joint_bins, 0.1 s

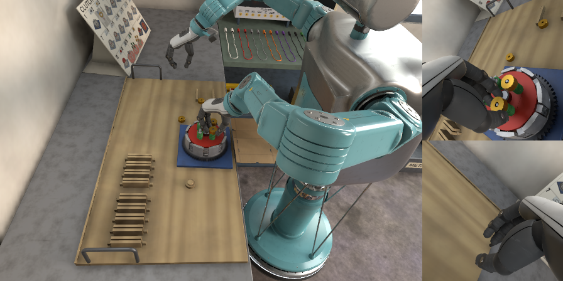R joints 112 62 -105 116 62 -64 62, 537 -270 970, 0 0 -100, 100 1 0, 26, tips 15 26 125, 24 68 125, 6 67 125. L joints 124 35 -117 131 59 -52 73, 430 62 961, 1 1 -100, -80 60 0, 18, tips 15 -30 124, 24 -64 125, 6 -62 125. Torso joints 261. Base. Camera 508 676 1552, -8 -69 -72, -100 4 8

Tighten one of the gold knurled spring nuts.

129 128 128 128 129 127 128 70 128 128 128 128 128 128 128 128 128 132 127 125 128 129 132 128 53 128 129 128 128 128 128 128 128 128 127 128 128 128
